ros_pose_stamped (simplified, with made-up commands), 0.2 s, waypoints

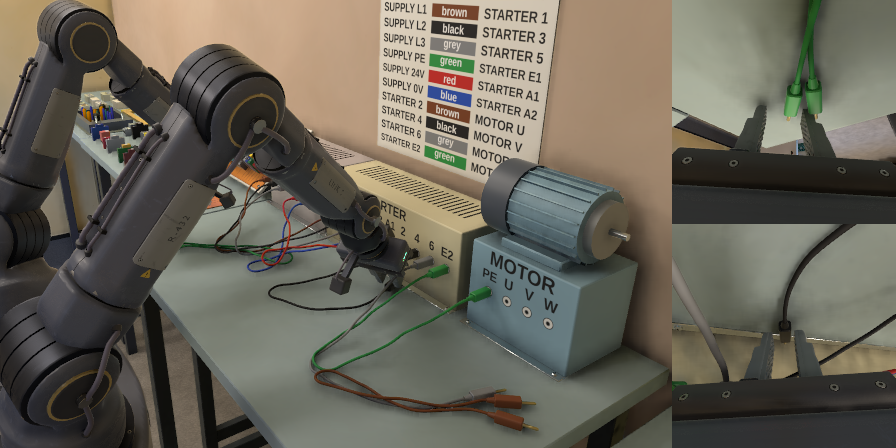R 610 -106 28, 57 27 -78, -42 91 0, 22. L 352 317 17, -35 33 -88, -68 -73 0, 37. Base. Camera 6 -831 526, 52 76 -39, 83 -56 0
right_pose: {position: {x: 0.6095, y: -0.1061, z: 0.0279}, orientation: {x: -0.205, y: 0.920, z: 0.073, w: 0.326}}
right_gripper: {position: 0.0220}
left_pose: {position: {x: 0.3520, y: 0.3167, z: 0.0170}, orientation: {x: -0.901, y: 0.356, z: 0.231, w: 0.089}}
left_gripper: {position: 0.0372}
base: {forward: 0.0000, left: 0.0000, turn_left: 0.000}

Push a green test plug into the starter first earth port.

right_pose: {position: {x: 0.6144, y: -0.1033, z: 0.0204}, orientation: {x: -0.205, y: 0.920, z: 0.073, w: 0.326}}
left_pose: {position: {x: 0.3617, y: 0.3079, z: 0.0174}, orientation: {x: -0.901, y: 0.356, z: 0.231, w: 0.090}}
base: {forward: 0.0001, left: 0.0000, turn_left: 0.000}
